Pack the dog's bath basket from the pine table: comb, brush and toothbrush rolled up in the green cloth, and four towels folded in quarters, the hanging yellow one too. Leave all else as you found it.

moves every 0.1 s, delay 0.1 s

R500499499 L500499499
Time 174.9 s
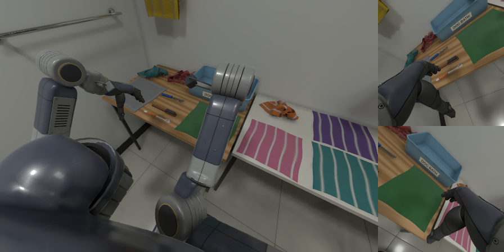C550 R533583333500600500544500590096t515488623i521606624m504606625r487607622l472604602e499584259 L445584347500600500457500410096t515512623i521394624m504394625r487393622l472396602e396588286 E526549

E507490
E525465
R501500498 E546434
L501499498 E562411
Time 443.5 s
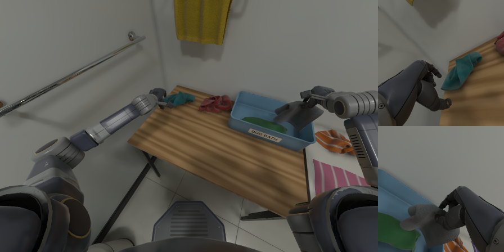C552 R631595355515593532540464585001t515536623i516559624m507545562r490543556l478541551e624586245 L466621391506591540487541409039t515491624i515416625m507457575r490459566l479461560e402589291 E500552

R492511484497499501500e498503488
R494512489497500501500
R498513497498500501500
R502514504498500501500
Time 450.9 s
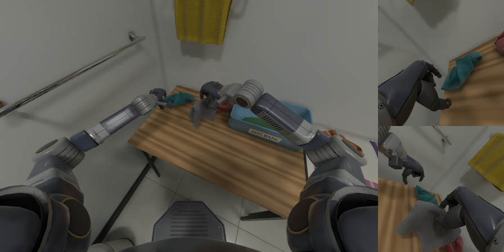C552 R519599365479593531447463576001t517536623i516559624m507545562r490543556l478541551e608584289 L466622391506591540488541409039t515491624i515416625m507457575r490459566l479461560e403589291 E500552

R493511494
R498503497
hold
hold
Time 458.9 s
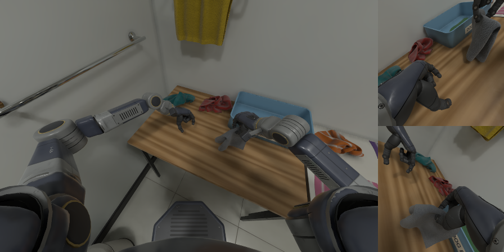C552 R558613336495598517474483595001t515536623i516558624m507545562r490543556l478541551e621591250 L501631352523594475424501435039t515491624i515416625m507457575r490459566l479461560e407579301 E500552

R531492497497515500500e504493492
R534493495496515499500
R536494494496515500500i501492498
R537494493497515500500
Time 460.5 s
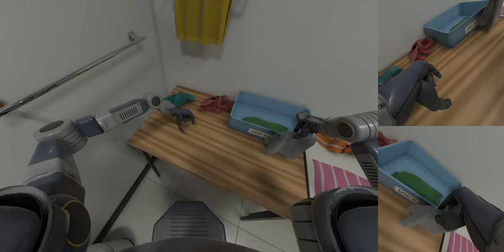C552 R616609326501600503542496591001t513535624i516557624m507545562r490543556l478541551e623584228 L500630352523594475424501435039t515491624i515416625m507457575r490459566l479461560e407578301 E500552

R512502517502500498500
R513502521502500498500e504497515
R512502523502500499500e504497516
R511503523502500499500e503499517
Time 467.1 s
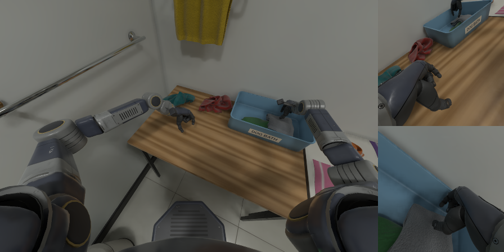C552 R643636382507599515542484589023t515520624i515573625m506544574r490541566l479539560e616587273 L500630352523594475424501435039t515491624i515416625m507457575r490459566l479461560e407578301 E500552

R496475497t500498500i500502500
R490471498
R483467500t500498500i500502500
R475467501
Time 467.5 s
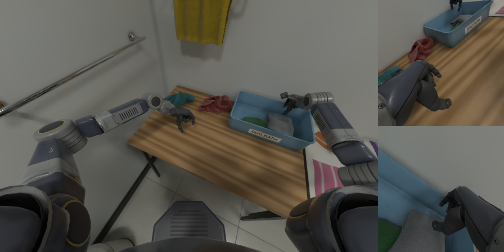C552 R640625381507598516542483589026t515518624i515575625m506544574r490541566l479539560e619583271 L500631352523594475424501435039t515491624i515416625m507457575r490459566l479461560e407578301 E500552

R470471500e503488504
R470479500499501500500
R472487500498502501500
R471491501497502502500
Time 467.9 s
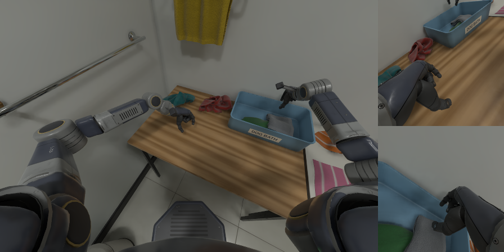C552 R628614382507599515543484589027t515518624i515576625m506544574r490541566l479539560e621579272 L500630352523594475424501435039t515491624i515416625m507457575r490459566l479461560e407578301 E500552

R471493500497502501500
R470495500497502501500e496494512
R473496499497502501500
R483497499
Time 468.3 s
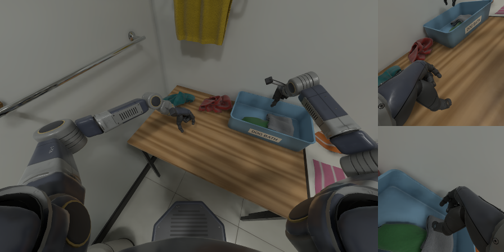C552 R615612382506599510546488588027t515518624i515576625m506544574r490541566l479539560e619577276 L501630352523594475424501435039t515491624i515416625m507457575r490459566l479461560e407578301 E500552

R494499499
hold
hold
hold
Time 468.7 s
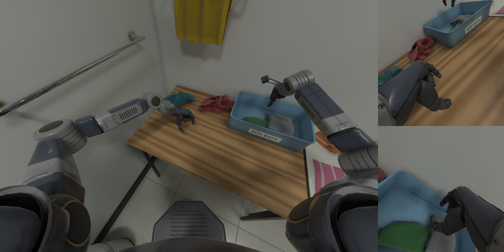C552 R612611382505599509547489588027t515518624i515576625m506544574r490541566l479539560e618576278 L500630352523594475424501435039t515491624i515416625m507457575r490459566l479461560e407578301 E500552

R499499499
R490498500500499500500 L499498504502499500500t500499500i500501500
R475497502501497500500 L498496513505496501500
R465496503501496500500 L498495520507494501500t500497500i500503500
R463497503501495500500e493499511 L498495521507493501500t501492500i501507500m500500498r500500499l500500499e503492505
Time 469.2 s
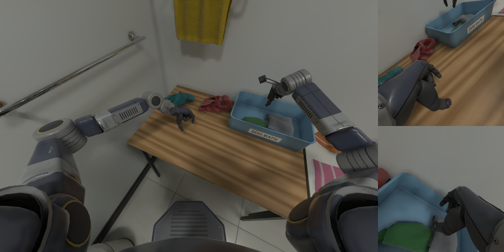C552 R608611382505599510545489589027t515518624i515576625m506544574r490541566l479539560e617577279 L500630355523595479426503433038t515490624i515416625m507457575r490459566l479461560e407578301 E500552

R463498503501495499500e493498512 L498496521507493501500t500499500i500502500m499500500r500501500l500501500e504492505
R464498502501496499500e492499512 L499497520507493501500t500495500i500506500m500500499r500500499l500500499e504494505
R466498502501496500500e492501512 L500497520507493501500t500501500i499500500m500500501r500500501l500500501e506495505
R467498502501495500500e491501512 L500497520507493501500e506495506
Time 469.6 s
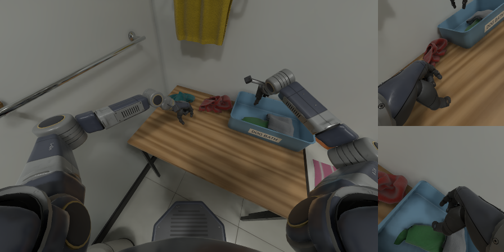C552 R592611384505599511539487591027t515518624i515576625m506544574r490541566l479539560e615577284 L500628365523597491433509426032t515486624i515421625m506457574r490460565l479461559e408575303 E500552

R468500502501495500500e491501511 L500499520507495502500t500501500e508496506
R469502501502494499500e492502510 L500500520506497502500e510498506
R470504501502494499500e492504508 L500500520505498502500t500499500i500501500
R471507500502494500500e492506507 L501500519504499502500
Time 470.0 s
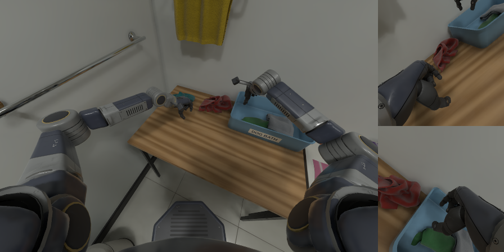C552 R578611385505599514531485594027t515518624i515576625m506544574r490541566l479539560e611577288 L500628375521598502438515423032t515486624i515421625m506457574r490460566l479461560e412573306 E500552

R470509501502493500500e491507507 L502500519504499503500t500497500i500503500l500500499
R472512501502493500500e491507507 L502501519505499503500t500492499i501507499m500500498r500500498l500500498
R473515500502494500500 L501502519505499502500t500497500i501503500m500500499r500500499l500500499
R474517499502494499500 L501502519505498502500t500501500i500498500m500500501r500500501l500500501
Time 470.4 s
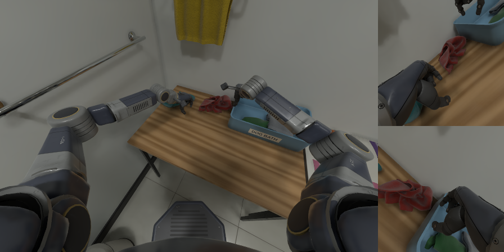C552 R565615386504598517522483596027t515518624i515576625m506544574r490541566l479539560e608580291 L501629384517598508439517423027t515482624i515425625m506457574r490460566l479461559e417572309 E500552

R474518499502493499500 L502503519504498502500t500503500i500497500m500500501r500500501
R475519500502493500500 L503503519504499502500i500498500
R481516500502495500500 L502502514504499502500
R491507499501498500500
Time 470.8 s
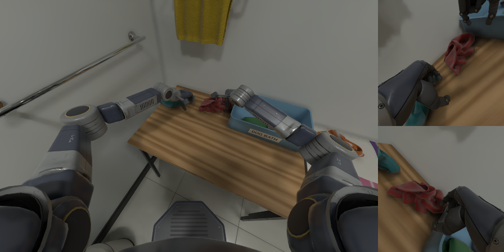C552 R554623386502598520512480597027t515518624i515576625m506544574r490541566l479539560e604585292 L502630393514598514440520423027t515483624i515424625m506457574r490460566l478461560e424573311 E500552

L500499500
hold
hold
hold
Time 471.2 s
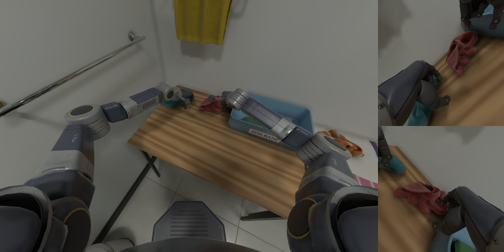C552 R552625386502598521510479597027t515518624i515576625m506544574r490541566l479539560e603586293 L502630395513598516440521423028t515483624i515423625m506457574r490460566l478461560e425573312 E500552

hold
R501500499
hold
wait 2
R491498502500494500500t500499500i500501500e498494505 L490495501500498500500
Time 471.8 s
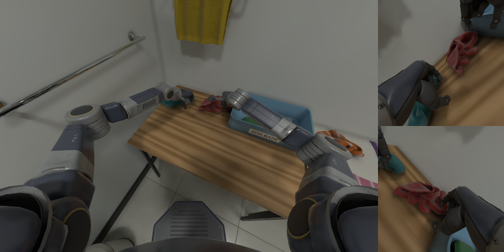C552 R552625386502598521510479597027t515518624i515576625m506544574r490541566l479539560e603586292 L502630395513598516440521423028t515483624i515423625m506457574r490460566l478461560e425573312 E500552

R483496506499488500500t500498500i500502500 L481490505500496500500
R480495507499486500500 L478489506500494500500
R480497507499487500500i500502500 L480490504500494500500e491492498
R480498507499487500500 L482490503500494500500e492490499
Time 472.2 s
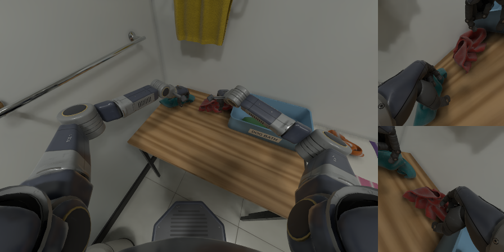C552 R545625389499598519494481598030t515516624i515578625m506544574r490541566l479539560e602584295 L494627398511598517446521419028t515483624i515423625m506457574r490460566l478461560e422572311 E500552

R481498508499486500500t501498500 L483490503500494500500
R481499508499486500500i500501500 L485492502500495500500
R480499508499486500500t500499500 L487493501500495500500
R478501508499487500500e486493513 L488494499500494500500
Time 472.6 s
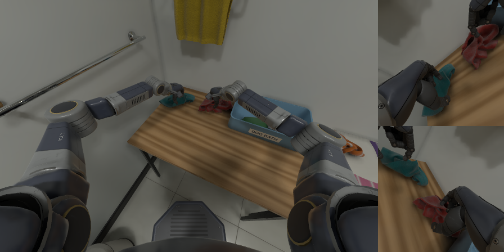C552 R536624393495598517474483595032t515514624i515579625m506544574r490541566l479539560e599580299 L487623399510598518452521414028t515483624i515423625m506457574r490460566l478461560e418568310 E500552

R477504510500487500500e482495514 L488494497500494500500
R476509511499487499500 L488494496501494500500
R477513511499487499500 L490495496501494500500
R482515509499487500500 L492497496500494500500
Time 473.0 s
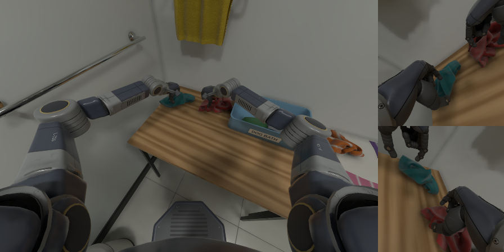C552 R526628398493599513455485588032t515514624i515579625m506544574r490541566l479539560e591579305 L482621399508598520461521411028t515483624i515423625m506457574r490460566l478461560e414566308 E500552

R488515506499488500500 L495497496499494500500
R494514503500493500500
R499514500 L500499498
R501513500
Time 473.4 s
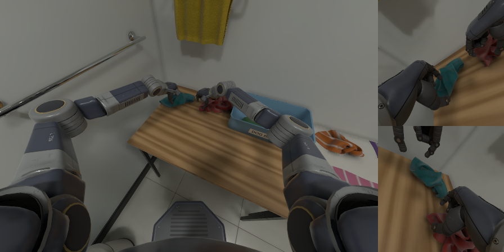C552 R522634400492599511443486581032t515514624i515579625m506544574r490541566l479539560e583582308 L480620398507598519467521408028t515483624i515423625m506457574r490460566l478461560e413565307 E500552

R501514500
R501515499
R500515499
R500515499
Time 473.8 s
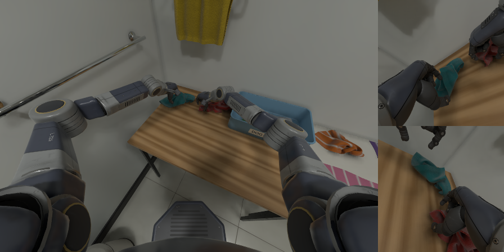C552 R522641401492599511443486581032t515514624i515579625m506544574r490541566l479539560e581585307 L480621398507598519466521408028t515483624i515423625m506457574r490460566l478461560e413565307 E500552

R500514499
R501509499e495501502
hold
R500498499
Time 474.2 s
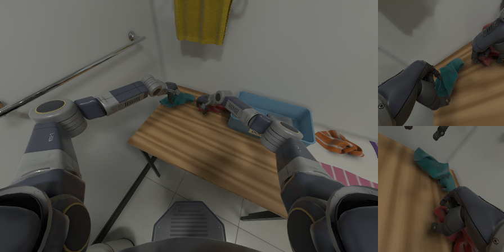C552 R522646401492599511444486581032t515514624i515579625m506544574r490541566l479539560e579587307 L480621398507598519466520408028t515483624i515423625m506457574r490460566l478461560e413565307 E500552

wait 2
Rt500501500
Rt500505500i500495500m500500499l500500499
Rt500502500i500498500m501500500l500499500
Rt500505500i500496500
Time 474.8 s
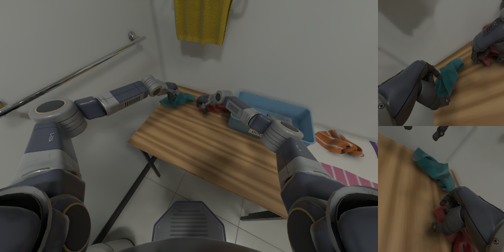C552 R522646401492599512444486581028t515517625i515577625m506544574r490541565l479539559e579587307 L480621398507598519466520408028t515483624i515423625m506457574r490460566l478461560e413565307 E500552

Rt500502500m500500501
Rt500504499i500496499m499500500
Rt500502500i500497500
Rt500503500i500497500
Rt500506499i500494499m501500498r500500498l500501498
Rt500501500i500499500m501500500r500499500l500501500
Rt500505499i500495499m500500499r500500499l500500499
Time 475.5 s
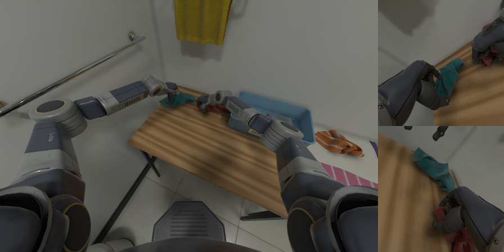C552 R522646401492599512444486581019t515523624i515571625m506543573r490541565l479539559e579587307 L480621398507598519466520408028t515483624i515423625m506457574r490460566l478461560e413565307 E500552

Rt500499500i500501500m500500501r500500501l500500501
Rt500504500i500496500l501500500
Rt500499501i500502501r500500501l501500501
Rt500504500i500497500r500500499l500500499
Rt500498500i500501500m500500501r500500501l500500501
Rt500501500i500498500
Rt500503500i500498500m500501500r500500501l501500500
Rt500501500i500498500
Rt500503500i500498500l500500499
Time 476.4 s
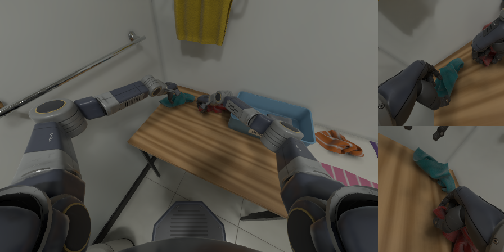C552 R522646401492599512444486581013t515527624i516567625m507543574r490540566l479539560e579587307 L480621398507598519466520408028t515483624i515423625m506457574r490460566l478461560e413565307 E500552

Rt499501500i499498500m500500501l499500500
Rt500502500i500498500m500499500
Rt500506499i500494499m500500498r500500498l500500499
Rt500501500i500499500m499500500r499500500l501500500
Rt500504499i500496499m500500499r500500499l501500499
Rt500498500i500501500m500500502r500500501l500500501
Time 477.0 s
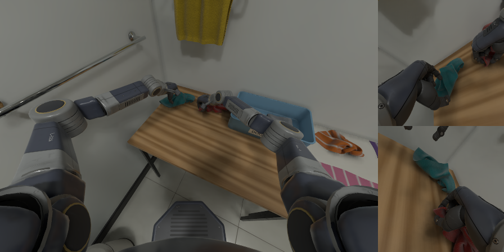C552 R522646401492599512444486581006t515532624i515563625m506544573r490540565l479539559e579587307 L480621398507598519466520408028t515483624i515423625m506457574r490460566l478461560e413565307 E500552

Rt500503499i500497499m500500501r500500499l501500500
Rt501506499i501494499m500500497r500500497l500501498
Rt501509498i501491498l501500497
Rr500500497
Rt500505499i501495499m500500497r500500497l501500498
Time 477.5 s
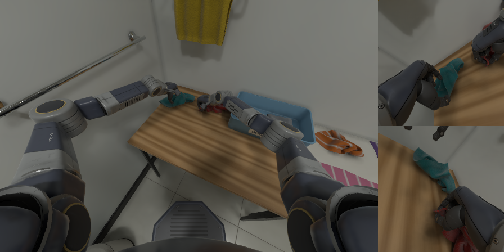C552 R522646401492599512444486581000t516538622i516557623m506543571r490540563l479540557e579587307 L480621398507598519466520408028t515483624i515423625m506457574r490460566l478461560e413565307 E500552

Rm500500497l500500498
Rt500506498i501495498m500500497r500500497l500500498
Ri501494498m500500497l500500498
Rt500506498m500500497r500501497l500501498
Rm500500497l500501498
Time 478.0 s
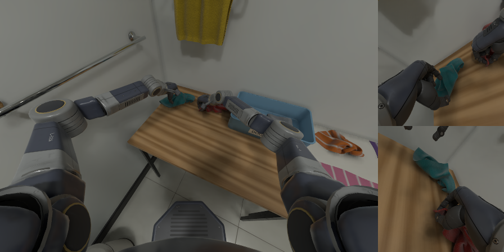C552 R522646401492599512444486581000t516539623i517556624m507544566r490540559l479540553e579587307 L480621398507598519466520408028t515483624i515423625m506457574r490460566l478461560e413565307 E500552

Rm500501498
Rm500501498r500501499l500501499
Rl500501499
Rr499501499
Rr499501499
hold
Rr500501499
hold
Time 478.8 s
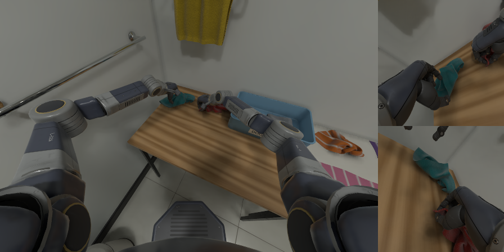C552 R522646401492599512444486581000t516538623i517556624m507545563r490543556l478542551e579587307 L480621398507598519466520408028t515483624i515423625m506457574r490460566l478461560e413565307 E500552

hold
R500499498
hold
R500499498
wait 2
R500492497
R500484496
R501481494
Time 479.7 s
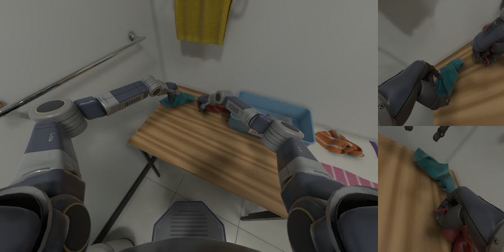C552 R522645400492599511443486581000t516538623i517556624m507545563r490543556l478542551e580587307 L480621398507598519466520408028t515483624i515423625m506457574r490460566l478461560e413565307 E500552

R501482492
R501481489500501500500
R502481485500503500500
R504482480500504499500
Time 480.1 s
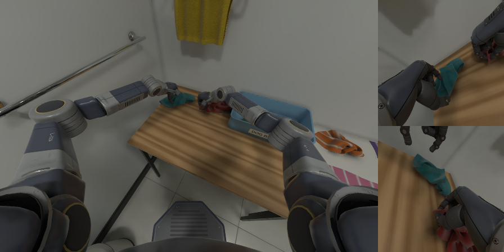C552 R522637398492599512444485582000t516538623i517556624m507545563r490543556l478542551e585584306 L480621398507598519466520408028t515483624i515423625m506457574r490460566l478461560e413565307 E500552

R504482476500504500500e521492492
R505483473499504500500
R505486473499503500500
R504489473500503500500
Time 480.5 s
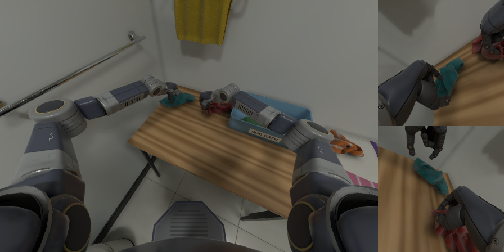C552 R524630388493599512449486585000t516538623i517556624m507545563r490543556l478542551e595581302 L480620398507598519466520408028t515483624i515423625m506457574r490460566l478461560e413565307 E500552

R503491472500504500500
R503492471499504500500e514500488
R503493470499504500500e513500488
R503495469500504500500e512503487
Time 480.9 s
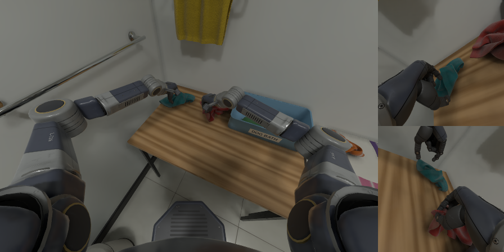C552 R526625376493599513454486588000t516539623i517556624m507545563r490543556l478542551e602581296 L480620398507598519466520408028t515483624i515423625m506457574r490460566l478461560e413565307 E500552

R502497469500503500500
R501498480
hold
hold
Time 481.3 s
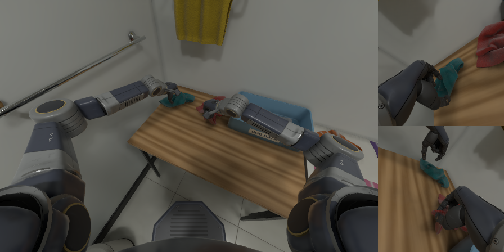C552 R527624365494599513458485590000t516539623i517556624m507545563r490543556l478542551e607584291 L480620398507598519466520408028t515483624i515423625m506457574r490460566l478461560e413565308 E500552

hold
hold
hold
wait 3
R502502488500499500500 L505501496499503499500
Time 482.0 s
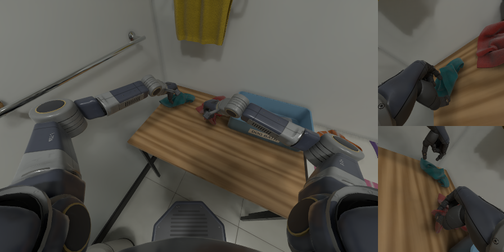C552 R527624365494599513458486590000t516539623i517556624m507545563r490543556l478542551e606583291 L480620398507598519466520408028t515483624i515423625m506457574r490460566l478461560e413565308 E500552

R503504476500497500500 L509503493498506498500
R504505472500496500500 L512504491498507498500e503504501
R503505473500496500500 L513504491498508498500e504503502
R502505474500496500500 L513505490498508498500
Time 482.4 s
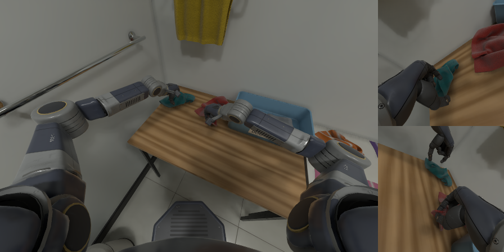C552 R528626357493599513455486588000t516539623i517556624m507545563r490543556l478542551e610586285 L484622396511598516461519410028t515483624i515423625m506457574r490460566l478461560e413566308 E500552

R502506476500497500500e508502486 L513507489497508498500
R502506477499497500500e507502487 L514507488497508498500
R501506477e506505486 L515507487497509498500
R500507477500498500500e504506486 L515507485497509498500
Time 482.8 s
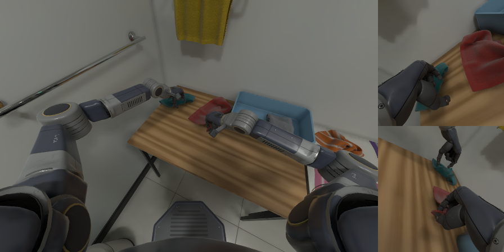C552 R529628347493599512450486586000t516539623i517556624m507545563r490543556l478542551e614587278 L490625391515598511450517415028t515483624i515423625m506457574r490460566l478461560e414569308 E500552

R500507478 L515508483497509498500
R500507480500499500500 L516510482497510498500
R500507482499498500500 L515509483497509499500
R500504489 L510506489498505499500
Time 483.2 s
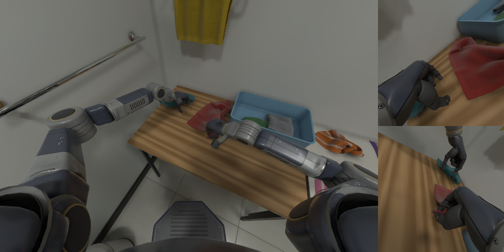C552 R529632338492599512449486585000t516539623i517556624m507545563r490543556l478542551e616591271 L497629384519598504439515422028t515483624i515423625m506457574r490460566l478461560e416574308 E500552

R500501495
hold
hold
L499499499
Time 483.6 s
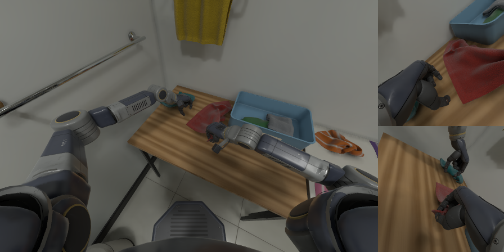C552 R529633335492599511447486584000t516539623i517556624m507545563r490543556l478542551e616591269 L500631382520598501435514425028t515483624i515423625m506457574r490460566l478461560e417575308 E500552

hold
R499500500
hold
R500500500
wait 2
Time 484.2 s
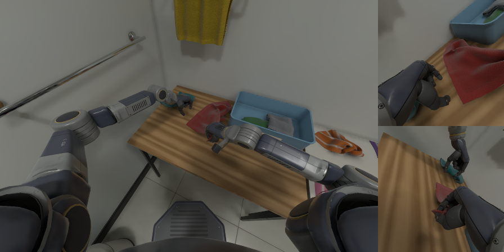C552 R529633335492599511447486584000t516539623i517556624m507545563r490543556l478542551e616591269 L499630382520598501435514425028t515483624i515423625m506457574r490460566l478461560e417575308 E500552

hold
L506509495500500504500
L513518492500499507500
L515520491501499508500e516494509
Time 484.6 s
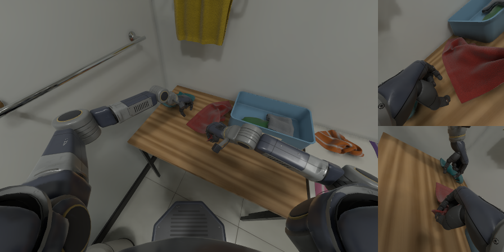C552 R529633335492599511447486584000t516539623i517556624m507545563r490543556l478542551e616591269 L501633381516599501435511425028t515483624i515423625m506457574r490460566l478461560e418575308 E500552

L513519492501499508500t500501500i500499500e517493509
L510516494500499508500
L507514496500499508500
L504512497500499505500
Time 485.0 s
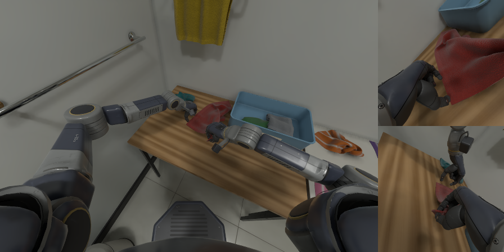C552 R529633335492599511447486584000t516539623i517556624m507545563r490543556l478542551e616591269 L506642378504600501435504424029t515484624i515423625m506457574r490460566l478461560e424573312 E500552

L502511497
L500509498
L500508498
L500507499
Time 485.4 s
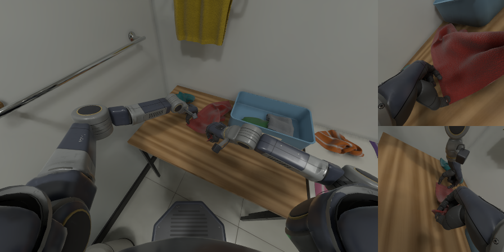C552 R529633335492599511447486584000t516539623i517556624m507545563r490543556l478542551e616591269 L507646378501600501436502423029t515484624i515423625m506457574r490460566l478461560e428574313 E500552

L500505499
L500502499
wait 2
Lt500498500i500501500
L500501500t500493500i500506500m500500499r500500499l501500498
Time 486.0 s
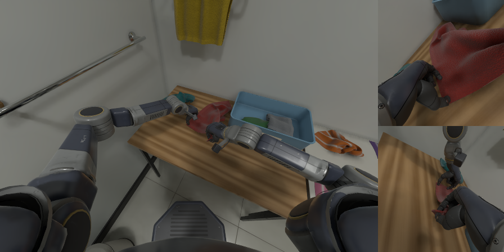C552 R529633335492599511447486584000t516539623i517556624m507545563r490543556l478542551e616591269 L507648378501600501436502423029t515484624i515423625m506457574r490460566l478461560e428575313 E500552

Lt501489499i501510499m500500497r500500497
L501501500t501487499i501511499l501500497
L501501500t501489498i501509498m500500497r500500497
L501501500t500491499i500508499m500500497r500500497l501500497
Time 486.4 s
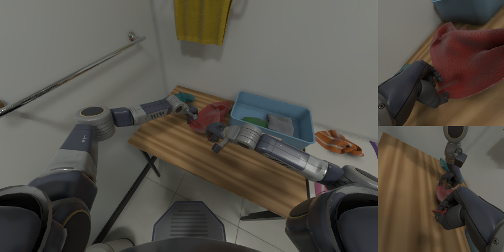C552 R529633335492599511447486584000t516539623i517556624m507545563r490543556l478542551e616591269 L507648378501600501436502423014t516474623i516433624m506457571r490460564l479461557e429576313 E500552

L501500500t500493499i500506499m500500497r500500497
L501500500501500499500i500505499m500500497r500500497l500500498
L500500500t500495499i500505499m500500497r500500497l500500498
L500500500t500495499i500505499m500500497l500500498
